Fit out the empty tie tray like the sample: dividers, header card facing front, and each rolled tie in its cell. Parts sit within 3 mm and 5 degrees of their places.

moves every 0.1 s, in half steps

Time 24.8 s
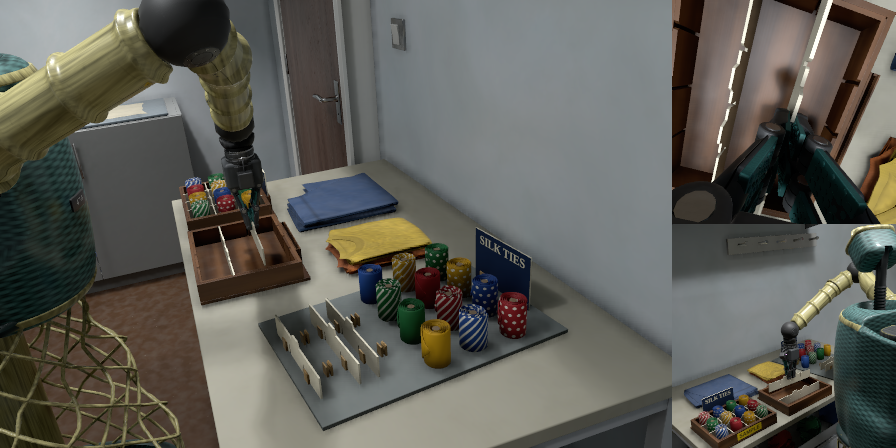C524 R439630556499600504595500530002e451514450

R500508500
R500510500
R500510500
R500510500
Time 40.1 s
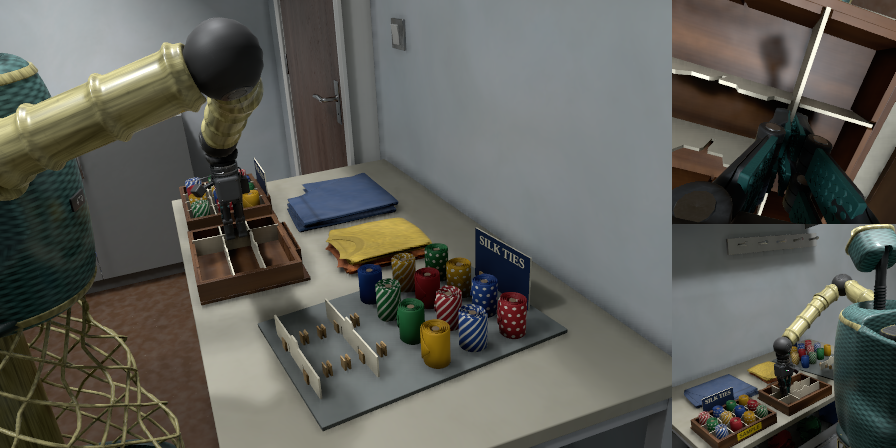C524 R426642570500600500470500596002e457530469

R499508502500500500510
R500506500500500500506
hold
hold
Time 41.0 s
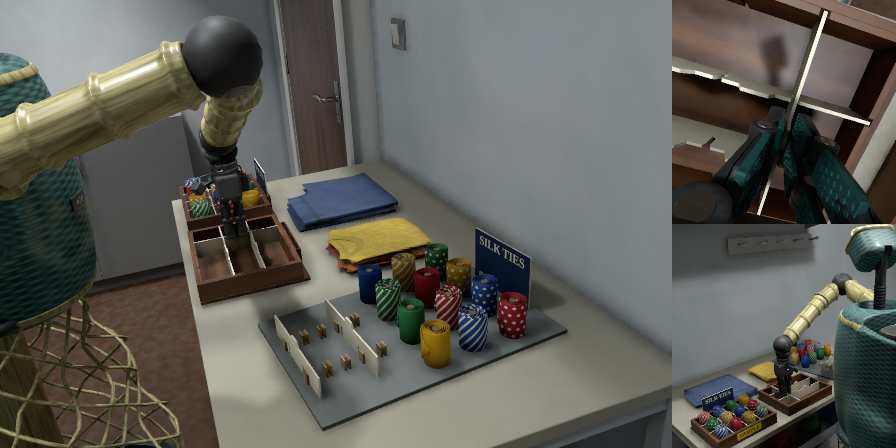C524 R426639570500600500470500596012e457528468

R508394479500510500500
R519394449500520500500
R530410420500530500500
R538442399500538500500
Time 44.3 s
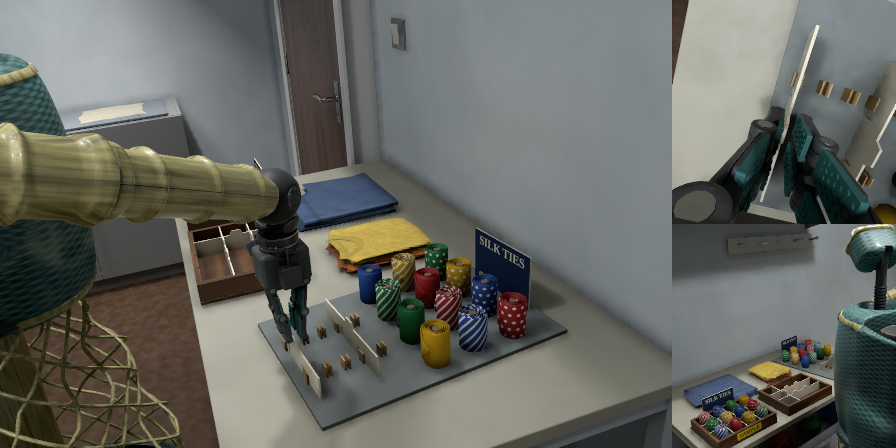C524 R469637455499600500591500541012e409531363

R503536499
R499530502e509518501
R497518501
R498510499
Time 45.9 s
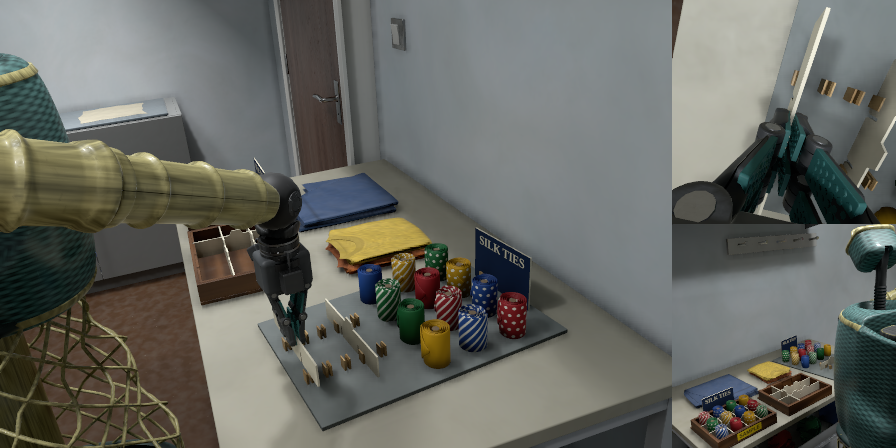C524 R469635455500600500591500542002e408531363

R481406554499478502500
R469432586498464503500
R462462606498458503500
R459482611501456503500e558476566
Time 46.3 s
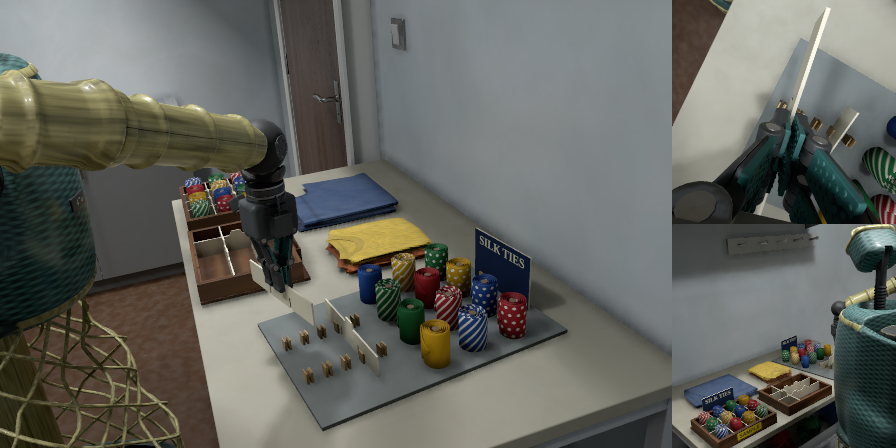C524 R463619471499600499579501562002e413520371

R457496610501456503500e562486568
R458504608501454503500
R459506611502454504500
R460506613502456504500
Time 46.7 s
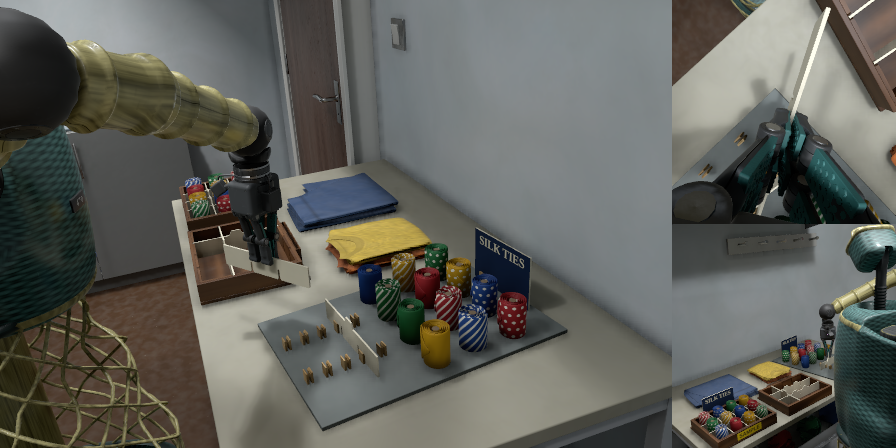C524 R454619494498600498554503584002e427517388

R459506611503456502500
R457506610503454502500
R457506610503454502500
R459506611502456504500
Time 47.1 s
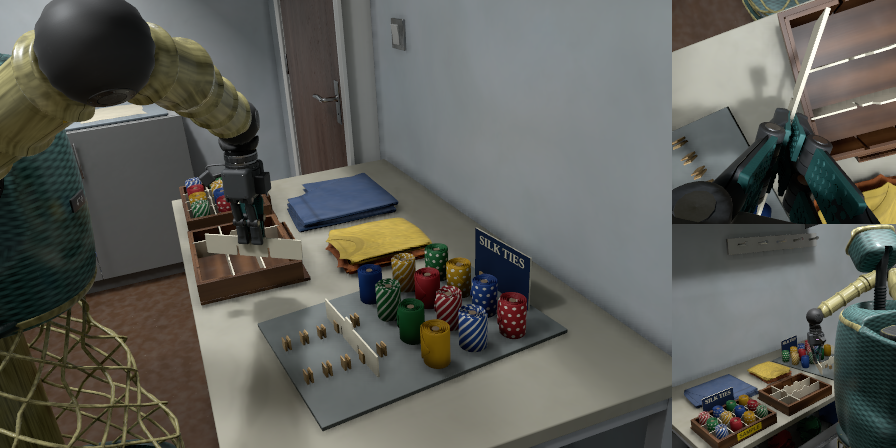C524 R445620517497600498524503597002e439515408

R459508611502456504500
R460508609503456502500
R460512605503456502500
R463514597503460502500
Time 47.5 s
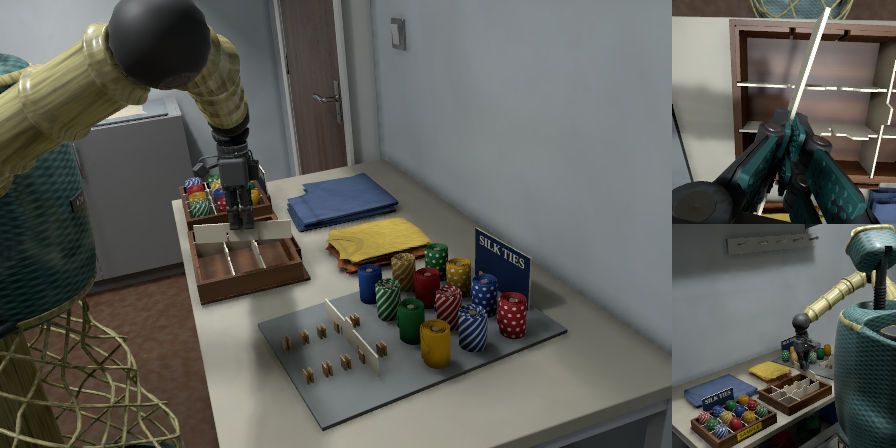C524 R437622540496600498491502600002e449517432

R469520579502468504500
R477520561503476502500
R484522537502484501500
R492520521502490501500
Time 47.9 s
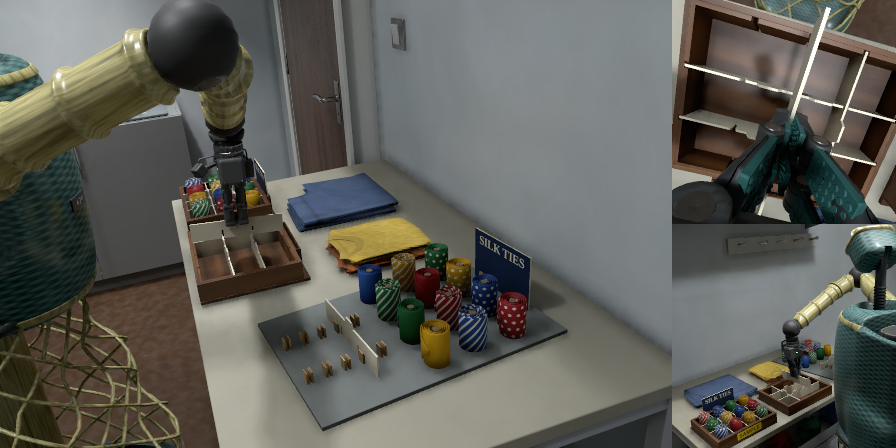C524 R432626553494600498473501596002e453521446

R498514508
R499508502
hold
R500500500
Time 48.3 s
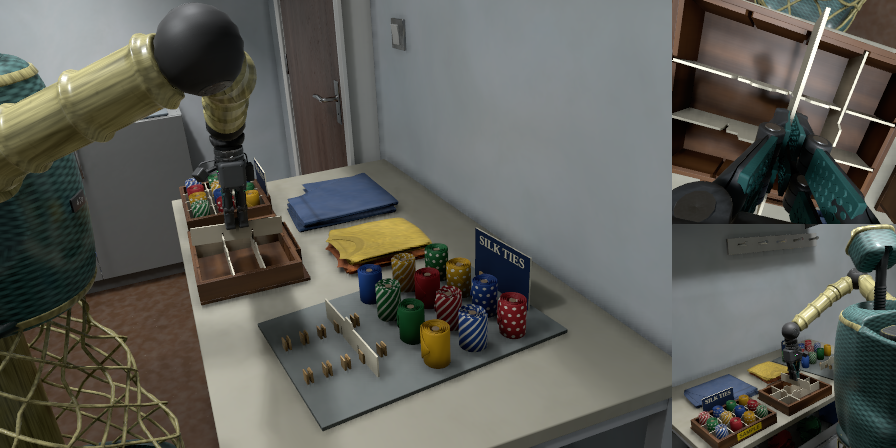C524 R431629554494600498470500595002e454523447

hold
hold
hold
R500502500
R498506499
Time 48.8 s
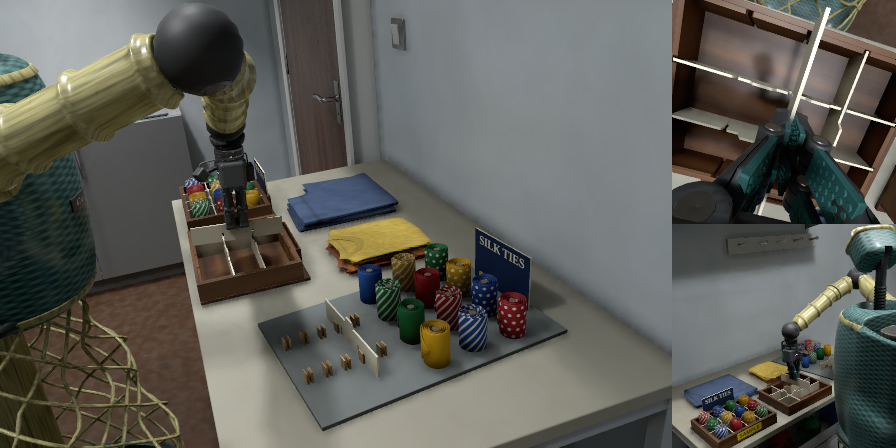C524 R431629554494600498470500595002e454523447

R497510501
R497512501
R500510500499500497500
R500510500
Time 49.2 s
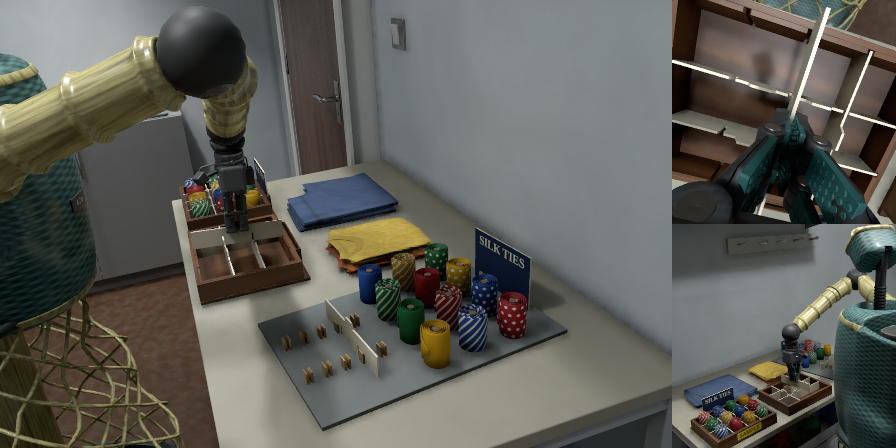C524 R431631554494600498470500596002e455524448

R500510500
R502512501
R503510502
R502510501
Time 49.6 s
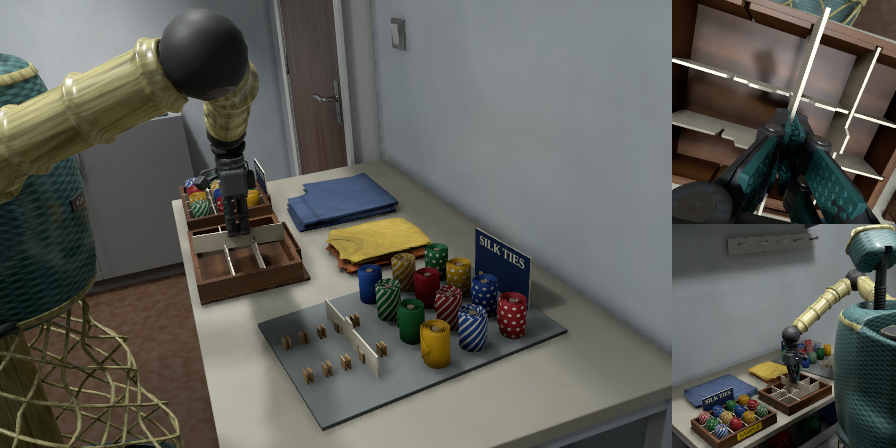C524 R431633554495600498470501595002e455525449

R500510500
R498510499501500498500
R497508501
R497506501502500497500
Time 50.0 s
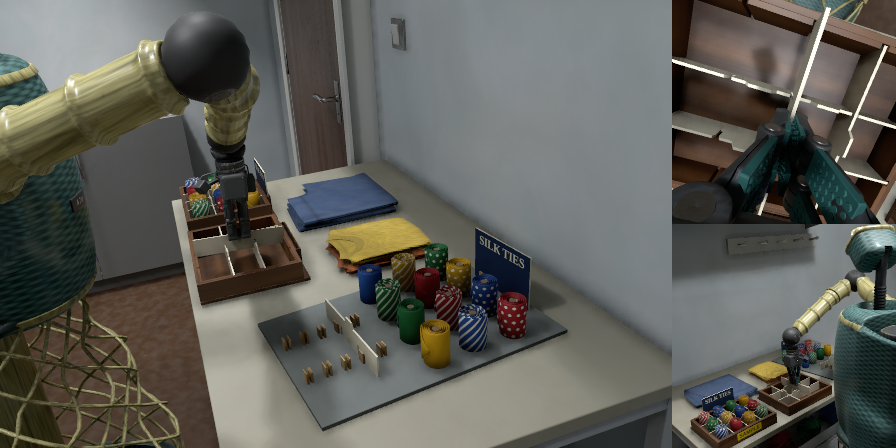C524 R431636554496600498470500595002e455526449

R497506501
R498506499500500496500
R498506499500500496500
R498506499502500497500
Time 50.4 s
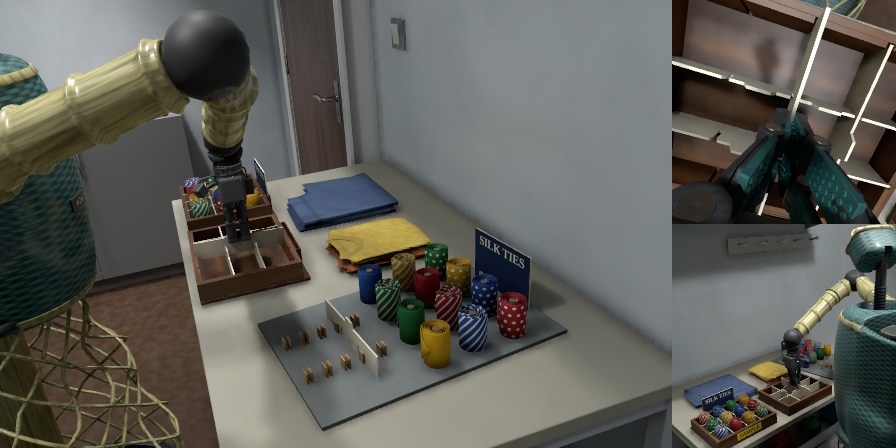C524 R431637554498600499470500596002e455525450

R498506499502500497500
R498508499
R497510501
R499512502
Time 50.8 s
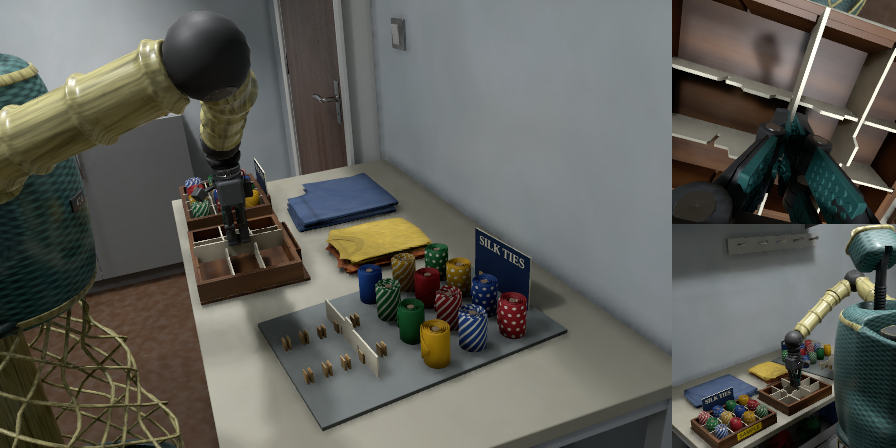C524 R431639554500600500470500595002e456526451

R500512500
R500512500e504514500
R500512500
R500512500
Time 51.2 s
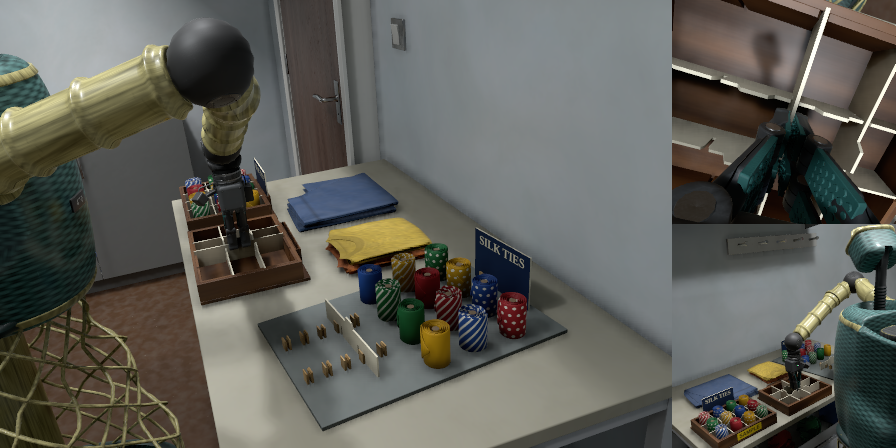C524 R431642554500600500470500596002e456528451

R500510500
R500508500
R500506500500500500510
R500502500500500500506
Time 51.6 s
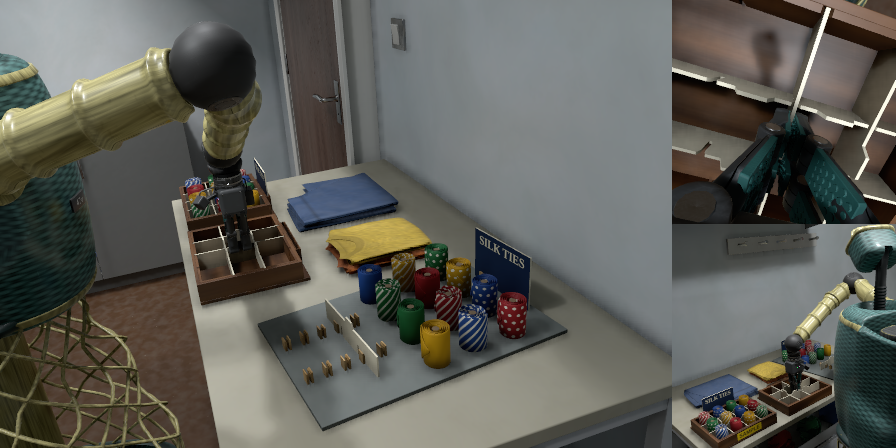C524 R431643554500600500470500596006e457529452

hold
hold
hold
hold
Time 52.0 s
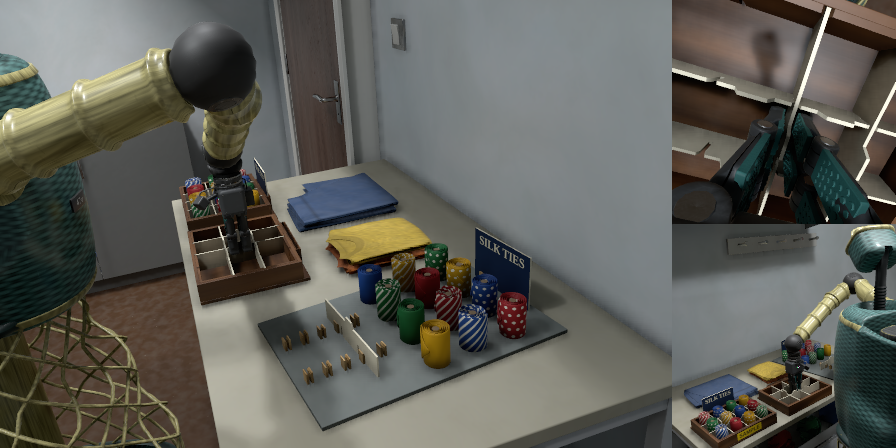C524 R431643554500600500470500596012e457529451

hold
hold
R499482502
R500458500
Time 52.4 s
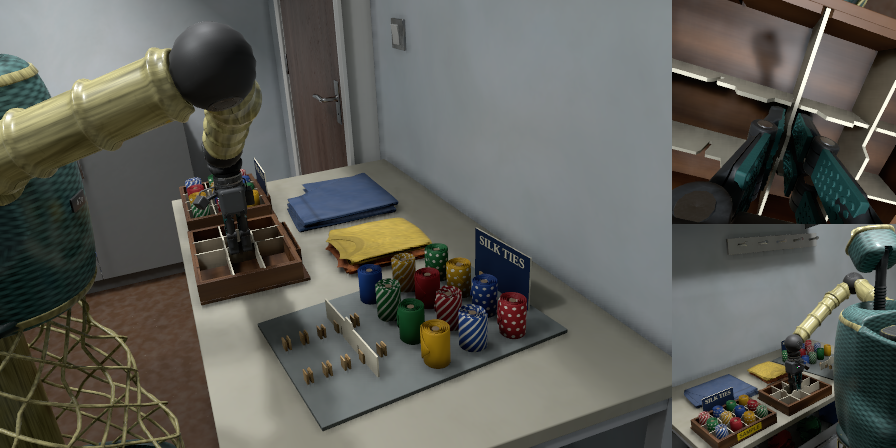C524 R431642554500600500470500596012e457529451

R503422495500502500500
R509400485500508500500
R529412459500522500500
R550442432500536500500
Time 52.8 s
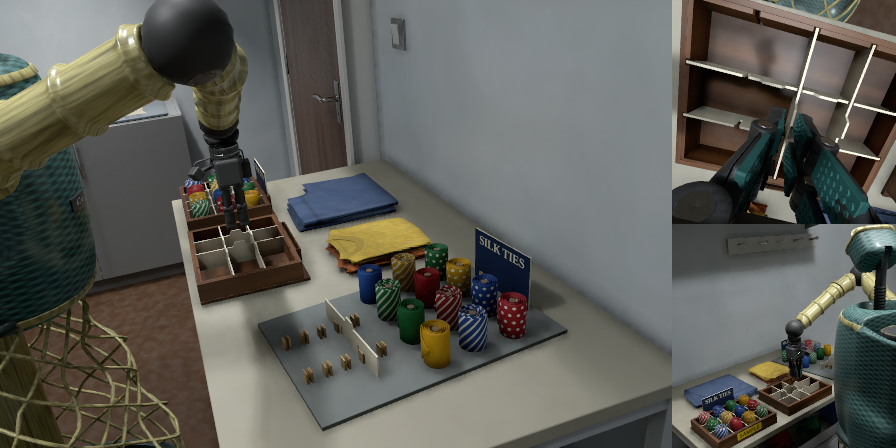C524 R432626552500600500475500597012e451518442

R563470414499544502500
R565484411499546502528
R562496413498546499500
R561500415498544499500
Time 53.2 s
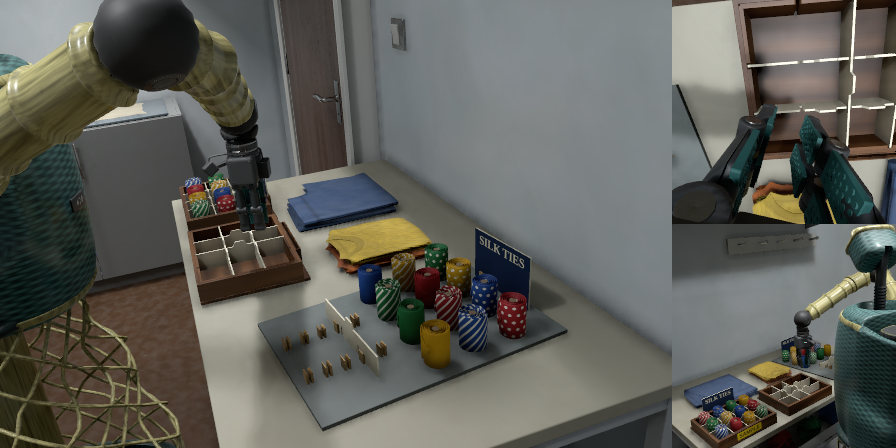C524 R445620534500600500506500600026e445516421

R562500416498544499500
R563502414498544499500
R562502413498544499500
R561500415500544500500
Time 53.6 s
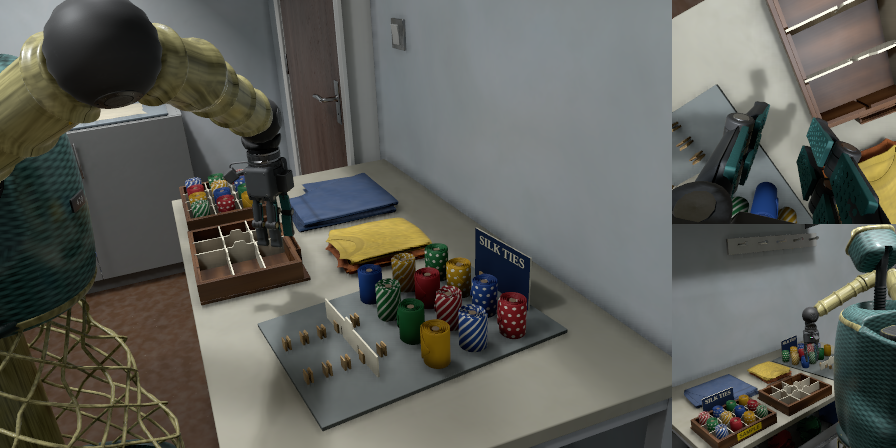C524 R460620513500600500542500591040e438516405

R561500415500546500500
R562502413498546499500e470512442
R562502416498544499500e472514446
R561504415498544499500
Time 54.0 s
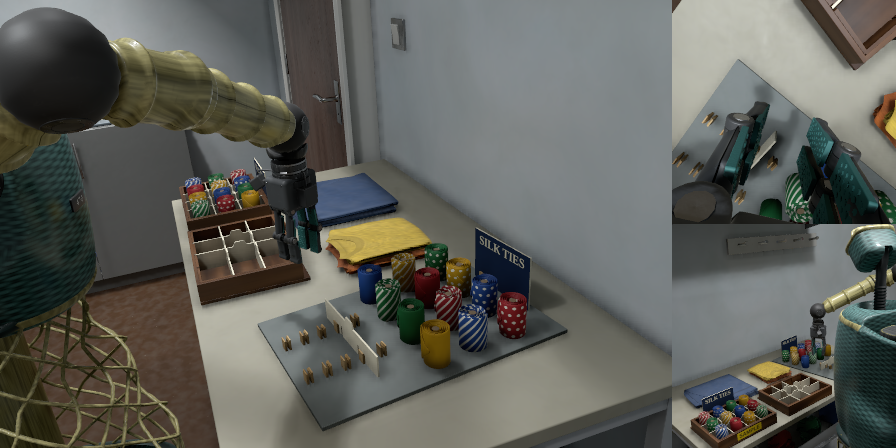C524 R473621495500600500570500572040e431519392

R559508419498542499500
R555512424498540499500
R544514438498532499500
R533516452498524499500
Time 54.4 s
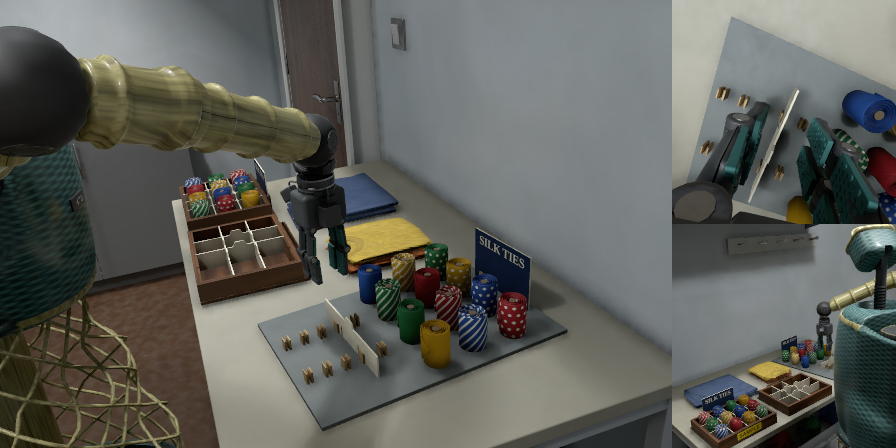C524 R485623479499600500587500549040e426522384

R521518473499516497500
R510518487498508499500
R503514495
R501508498500500500500
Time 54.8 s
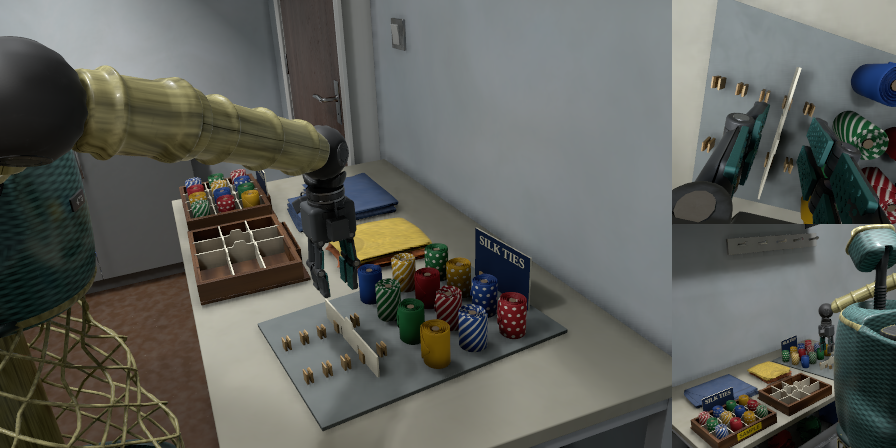C524 R488627474500600499591501542040e426523383

hold
R499500502
hold
hold
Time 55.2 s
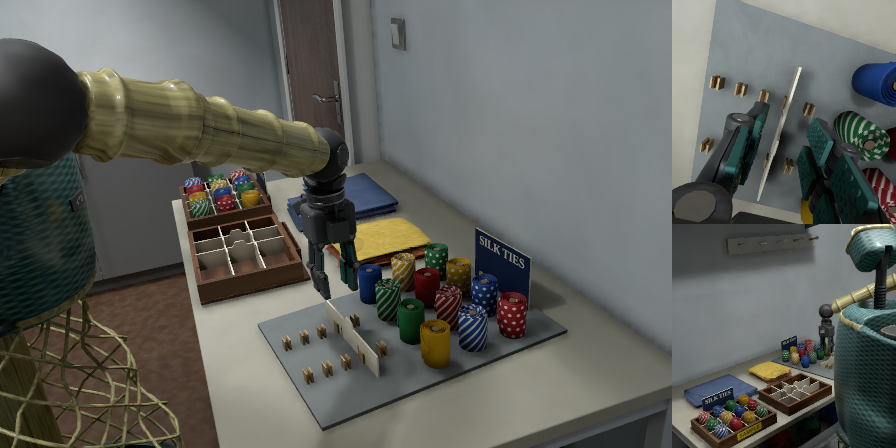C524 R488627474500600500591500542040e426524383

hold
hold
R506508490500500500472
R511518478
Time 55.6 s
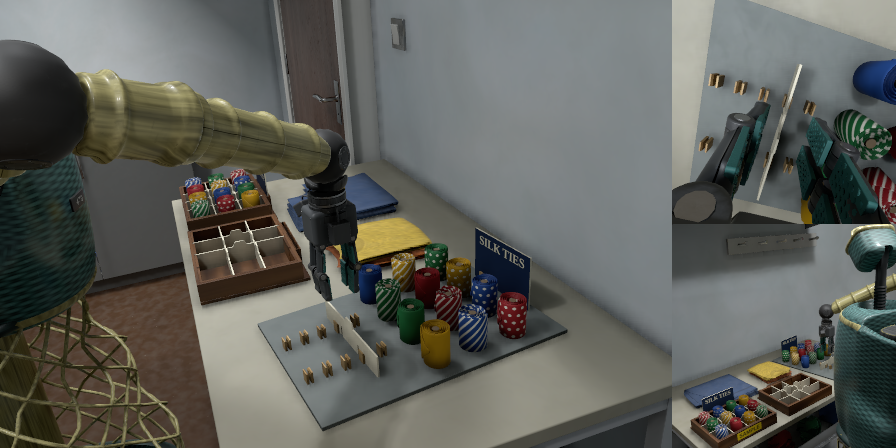C524 R489628473500600500591500542032e426524382

R516528465
R518534459
R514538469
R509538482
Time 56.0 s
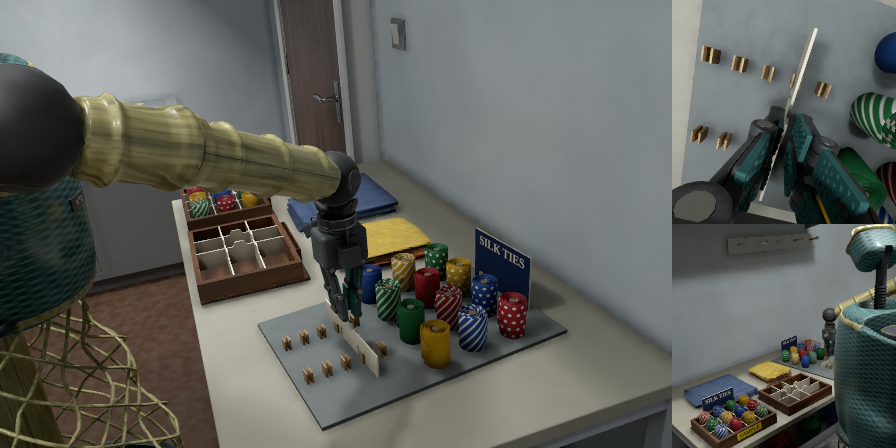C524 R492636466500600500591500542012e425528379

R504536493
R499532497
R497526501
R499520502
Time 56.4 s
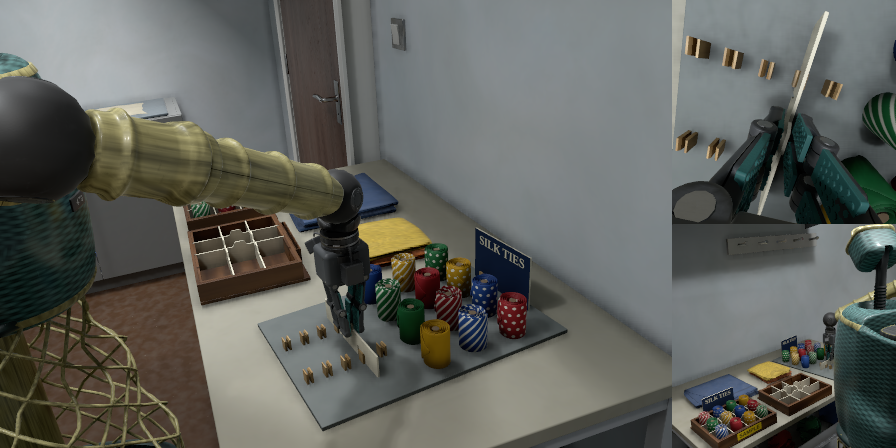C524 R492642465500600500591500542012e427532380

R500512500
R500506500
hold
R499500502500500500488
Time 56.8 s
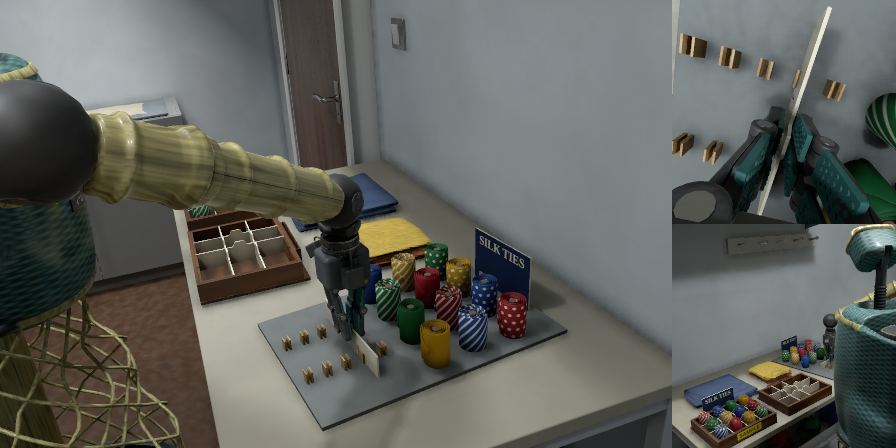C524 R492644465500600500591500542012e427532380

hold
hold
hold
hold
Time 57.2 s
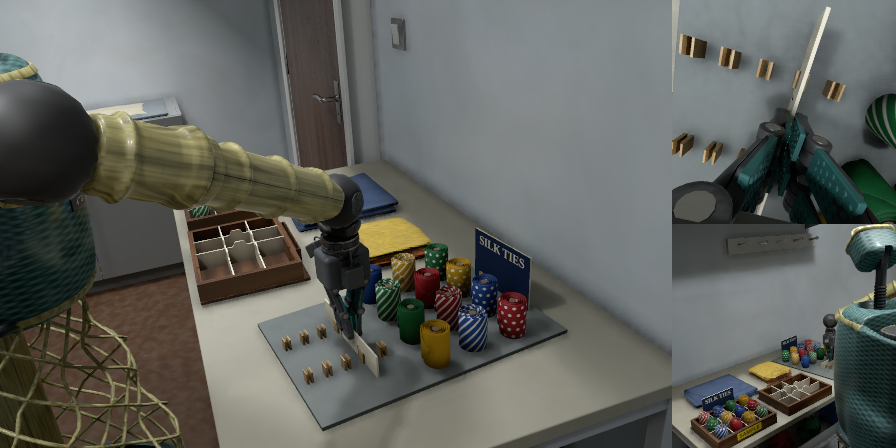C524 R492644465500600500591500542002e428532380

hold
R500480500
R499456502
R496420507500498500500
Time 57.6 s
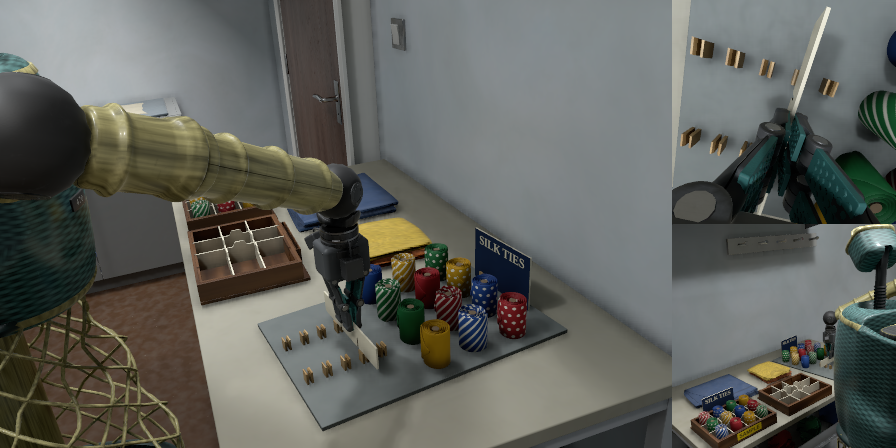C524 R492640465500600500591500542002e426530379

R487396518500492500500
R471404541499478502500
R452430564499464502500e500470516
R443462580499458502500e512482526
